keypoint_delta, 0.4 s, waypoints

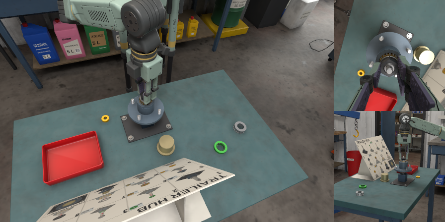R -34 466 401, 0 100 0, 71 0 -70, 29. Base. Camera 642, 6 81 58, 100 -7 0

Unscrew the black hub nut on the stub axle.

R501501501497499459503499540 B499500500
